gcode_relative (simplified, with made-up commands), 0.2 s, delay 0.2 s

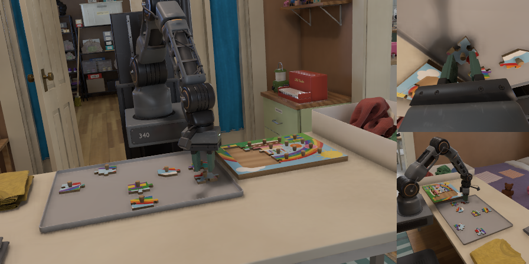R 526 92 45, 0 0 -100, -42 -91 0, 27. Base. Camera 1554 -85 424, -95 16 -26, 19 98 -9

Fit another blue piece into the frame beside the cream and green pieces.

G91 G1 X0.2 Y0.6 Z-4.9
